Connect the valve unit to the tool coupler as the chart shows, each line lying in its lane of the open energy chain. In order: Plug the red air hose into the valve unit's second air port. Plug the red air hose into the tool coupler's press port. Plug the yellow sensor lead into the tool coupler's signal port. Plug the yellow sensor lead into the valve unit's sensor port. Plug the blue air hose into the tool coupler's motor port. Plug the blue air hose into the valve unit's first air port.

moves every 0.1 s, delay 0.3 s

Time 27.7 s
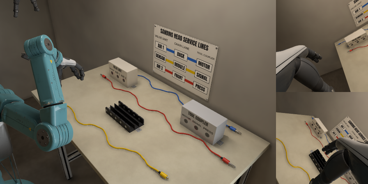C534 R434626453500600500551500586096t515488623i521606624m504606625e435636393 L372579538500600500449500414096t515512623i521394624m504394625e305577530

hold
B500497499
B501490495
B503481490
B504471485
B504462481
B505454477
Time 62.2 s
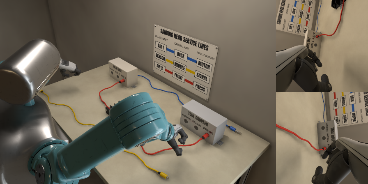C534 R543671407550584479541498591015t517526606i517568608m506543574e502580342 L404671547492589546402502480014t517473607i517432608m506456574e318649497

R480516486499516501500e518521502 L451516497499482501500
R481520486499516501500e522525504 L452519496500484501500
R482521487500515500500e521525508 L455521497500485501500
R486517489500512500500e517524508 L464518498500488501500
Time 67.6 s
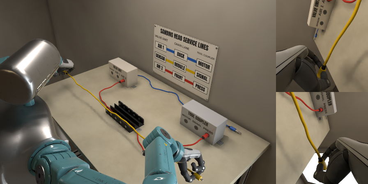C534 R555672377536583458576500565003t519534606i518559608m506545563e508609313 L403671556465585540424500435004t519467606i518441608m506455563e331634511

R510500501 L512501504i502511494
R503500500
Rt499507497i502490494
Rt499508497i502489493
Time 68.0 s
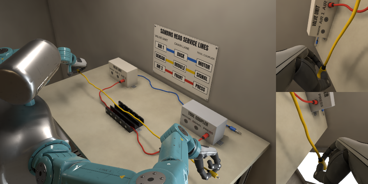C534 R566672378536583456577500564003t519534606i518559608m506545563e510607318 L416672560464583543424500436004t519467606i519441608m506455563e343629517

hold
hold
B501506501
B502520503
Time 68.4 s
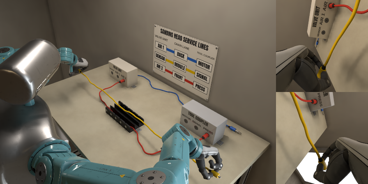C534 R567672378536582457577500564003t518534606i518559608m506545563e510607317 L416672560464583543423500436004t519467606i518441608m506455563e342629517

Rt499506498i502490494 B503535506
Rt499502499i502493496 B504544508
Ri501494496 B505543508
Rt499503499i502493496 Li502510494 B504532505
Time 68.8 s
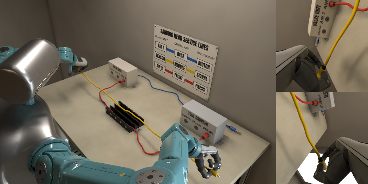C534 R564672383536583457576500564003t518534606i518559608m506545563e506607325 L413671564464583543424501435004t519467606i518441608m506455563e337629523

Rt499505498i501491495 Lt499495498i501507496 B502516502
Rt499506497i502490494 Lt499497499i501505497
Rt500507497i502489494
Rt500508497i503488493 Li501506497
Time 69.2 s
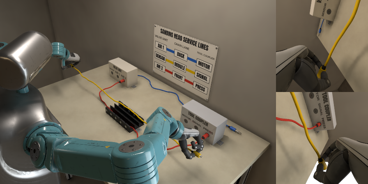C534 R555671402538582457575500566004t518533606i519559608m506545563e500607339 L400672579463583542425500434004t519467606i518441608m506455563e327629534

Rt500507497i502489493 Lt499495498i501507497
Rt499505498i500491494 Lt499494497i501508496
Rt499506497i499490494 Lt499497498i501506497
Rt500507497i502489493
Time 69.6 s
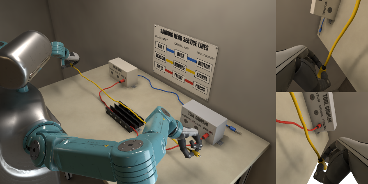C534 R555672401537582458575500566003t518533606i521558608m506545563e500607339 L400672579463583542425500434004t518467607i518441608m506455563e327629534

Rt500508497 Lt499495498i501507496
Lt500494497i502508495
Lt500493497i502509495
R500500500 L500500500t500492496
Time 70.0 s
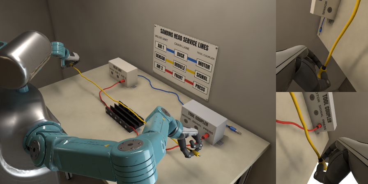C534 R555672401537582458575500566003t518533606i518559608m506545563e500607339 L400672579463583542425500434004t518467606i518441608m506455563e327629534

Li502510495
Lt500491495i502511494
Lt499492496i501510494
Lt500491496
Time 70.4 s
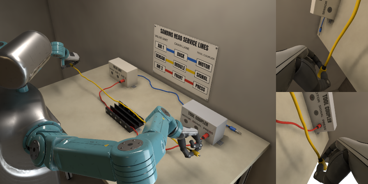C534 R555672401537582458575500566004t518533606i518559608m506545563e500607339 L400672579463583542425500434004t518467606i519441608m506455563e327629534

Lt500492496
Lt500491496
Lt500492496i502509495
Lt500494497i502508496
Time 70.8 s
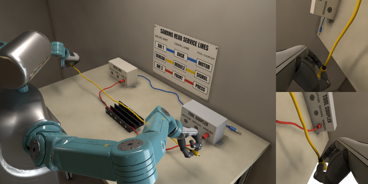C534 R555672401537582458575500566004t518533606i518559608m506545563e500607339 L400672579463583542425500434004t518467606i518441608m506455563e327629534

Lt499495497i501507496
Li501507496
Lt499496498i501506497
hold
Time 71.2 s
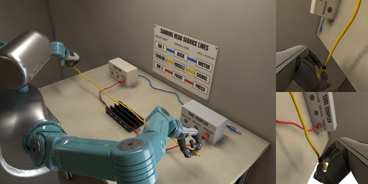C534 R555672401537582458575500566004t518533606i518559608m506545563e500607339 L400672579463583542425500434004t518467606i519441608m506455563e327629534

hold
hold
Lt499497499i500505497
hold
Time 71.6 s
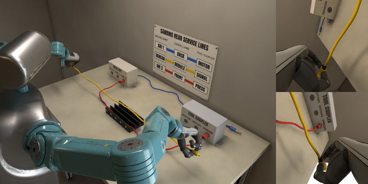C534 R555672401537582458575500566004t518533606i518559608m506545563e500607339 L400672579463583542425500434004t518467606i519441608m506455563e327629534

R500501499 L500501501
R498509497500501500500 L501509503500501500500t500496498i501506497
R496520494500502500500 L503520506500502501500t500494497i501507496
R496530493499502499500 L504530506501502502500t500493497i502508496
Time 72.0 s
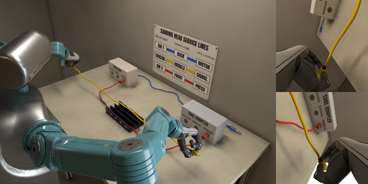C534 R555672401537582458575500566004t518533606i518559608m506545563e500607339 L400672579463583542425500434004t518467607i518441607m506455563e327629534

R497536495497501498500 L504536505502502502500t500492496i502509495
R498533499497500498500 L503533502503502502500t500491496i502510495
R498526504498498498500 L504527499503503502500t500491495i501510494
R496514510499493498500 L510514494502507501500
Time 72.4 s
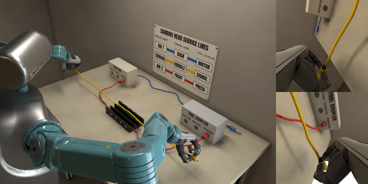C534 R553681399537582456577500564003t518533606i518558608m506545563e502610341 L402681580463582544423500436004t518467607i519441607m506455563e330630535

R494504517499489499500 L516504490501511501500
R494497519499485498500t499506497 L518498489502515500500t500492496i502509495
R497495519499483497500t499503499i502492495 L519496491503517500500t500495498i502506497
R499494516499482497500t499501499i502494496 L517494494504518501500t500497498i501505497
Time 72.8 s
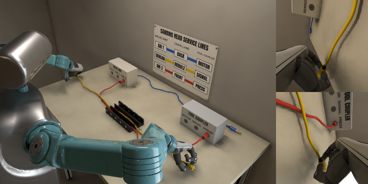C534 R552690402542579456572500569004t518533606i518559608m506545563e505611345 L405690580464579549419500441004t518467607i518441607m506455563e332632536

R501493514498481496500i501494496 L516493496504519501500
R502493512498481495500t499502499 L516493496505519500500
R502493512498481495500 L516492496505519500500t500496498i501506497
R503493512499481496500 L515493497505519501500t499497498i501505497
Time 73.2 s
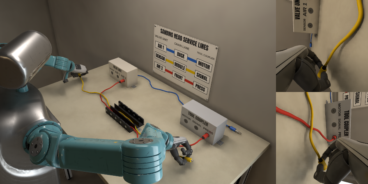C534 R552688410555576466554499584004t518533606i519559608m506545563e504611343 L413688577476576560407501463004t518467607i519441608m506455563e331632536

R503493512499481496500 L515493498505519501500t499496498i501506497
R503492513499481495500 L515493497505519500500t500495498i502507497e497496499
R503493513499481495500 L516493497504519500500t500496498i501506497
R503493514499481496500 L517493498504519500500t500497498
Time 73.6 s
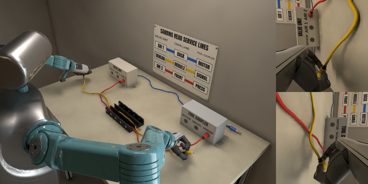C534 R553684415567571481528498596004t517533607i518559608m506545563e502612339 L420684576494571570401501490004t518467607i518441607m506455563e329632535

R503495515499481496500 L518495497504519500500t500496498
R504495517500481496500 L519495497504519499500t500497498i501505497
R504496518501481496500t500503499i502493496 L521496497504519498500t500496498i501506497
R504497518501481496500t500505498i502492495 L522496497504520498500t500495497i501507496
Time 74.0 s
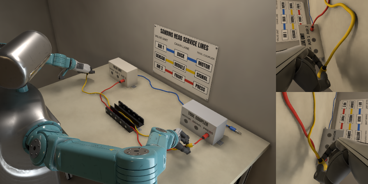C534 R555681422575566500501499600004t517533607i518559608m506545563e501612338 L428681575514567573402501518004t518467607i518441608m506455563e329631535

R504497519502481496500t500506497i502491494 L522497497504519498500t500497498i501505497e514495505
R503497517502483496500t500507496i501490494 L520497498503517498500e514495505
R503498514501486497500t501508496i502489494 L517498498503514498500e512496504
R503497513501488497500t501509496 L515497499503512498500e512501504
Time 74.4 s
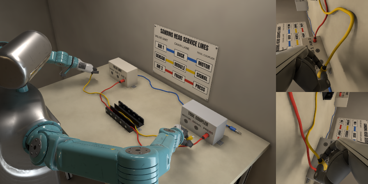C534 R556679430576562522473499596004t517533607i519559608m506545563e503614340 L438679573535562570410501544004t518467607i518441608m506455563e333629537

R503497515502487497500i502489493 L516498499503513499500e511511504
R504498518502484497500t501508497i500490494 L520498498503516499500
R504498516501485497500t501505498i500492495 L519497497503516498500
R503498513501488497500t501507497i502491494 L516497497502513497500t500496498i501507497
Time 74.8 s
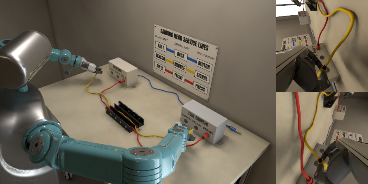C534 R557678437572558538454499589003t517533606i521558608m506545563e505618342 L445678573550558564421501561004t518467607i518441608m506455563e338629538

R501498508501492498500t501508496i502489493 L509498498502508498500t500495497i501508496
R500499504 L504499499501504499500t500497498i501505497
Rt501507497i502491494
Rt500503498i501493496
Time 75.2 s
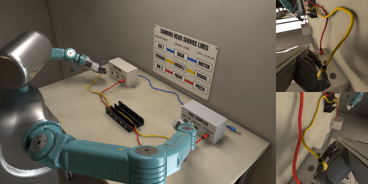C534 R559677444566554553437500578004t517533607i519558608m506545563e508620347 L453677571564555555435501576004t518467607i518441608m506455563e343635540

Rt500502499i501494497
hold
hold
hold
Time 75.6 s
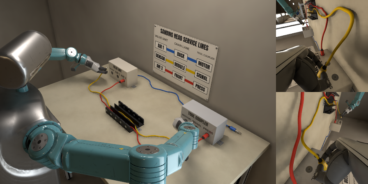C534 R559677445565554554436500577004t517533606i518558608m506545563e508620347 L454677571565554554436500577004t518467606i518441607m506455563e343636540

hold
R501503501497500503500t501504498 L501503501498500503500t500496498i501506497
R502506501495501506500i502493496 L502506502495500507500t500495498i501507497
R503508503493501509500 L503508503493500510500
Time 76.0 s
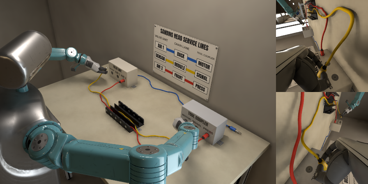C534 R559677444565554554436500577004t517533607i518558608m506545563e508620347 L454677571565554554436500577004t518467606i518441607m506455563e343636540

R504510503491501511500 L503508503492500511500
R504511503490501512500 L504509503491500511500
R504511503490501512500 L504510503490501512500
R504511503491501512500 L504511503490501512500
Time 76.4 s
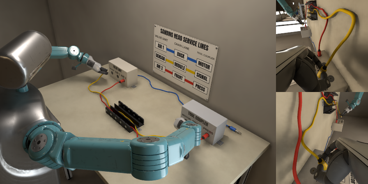C534 R560681445558566548437500577004t517533607i519558608m506545563e509615355 L454680572558566548436500577004t518467607i518441608m506455563e349634541

R504511503491501511500 L504510503491500511500
R505511505493501509500 L506510505493500509500
R506510507495501506500 L507509506495500506500
R505507505497501503500t501505497 L505506504498500503500
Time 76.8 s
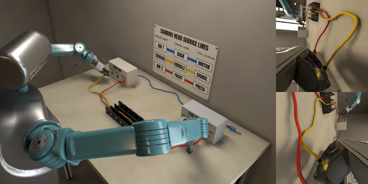C534 R561686446546581537438500578004t517533607i520558608m506545563e511613368 L456685573546581537437500578004t518467607i518441608m506455563e359633542

Ri500493496 L502502501
hold
hold
hold
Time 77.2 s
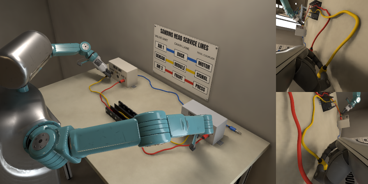C534 R563689448542585532438500579004t517533607i519558608m506545563e511614374 L457688574541585533437500578004t518467607i518441608m506455563e366634542

hold
hold
hold
R501500501 L501500501
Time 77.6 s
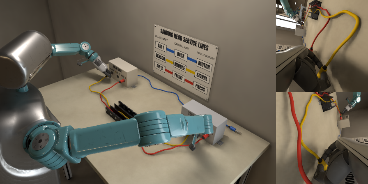C534 R562689448542585532439500579004t517533606i518558608m506545563e511614374 L457688574541585534437500578004t518467607i518441608m506455563e366634542

R502500502 L503501502
R503500503 L505501502
R504500503 L504501503
R503499503 L503499503
R502497502 L502497502
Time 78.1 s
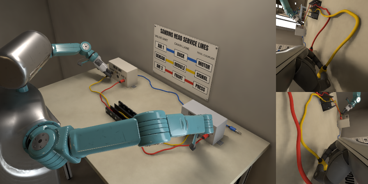C534 R563689448542585532438500579004t518533606i518558608m506545563e512615375 L458688575541585534437500578004t518467607i518441608m506455563e367634542

R502496502 L502497502
Lt501493497i502508495
Rt501507497i502491495 Lt500492496i502509494
Rt500508496i502490494 Lt500490495i502511494
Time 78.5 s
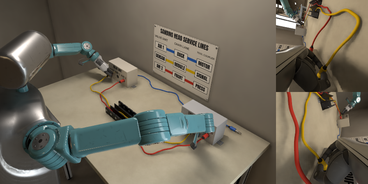C534 R564688449542585532438500579004t518533606i518558608m506545563e512615377 L459687576541585534437500578004t518467607i518441608m506455563e369634542

Rt500510495i502489493 Lt500489494i502512493
Rt501513494i503486492 Lt501486492i503514491
R502498501t502518490i504482488 L501498502t501481490i504518488
R502496501i504481487 L502497503t501481489
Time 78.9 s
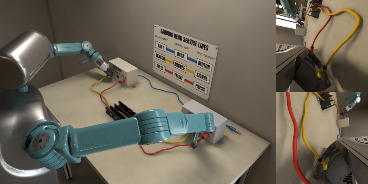C534 R564688449542585532438500579004t518533606i518558608m506545563e512615377 L459687576541585534437500578004t518467607i518441608m506455563e369634542

R503496500t502519490i505480487 L502496504t501480489i504520487
R503496500
R503496501 L502497503
R504496502 L503497503e504495500
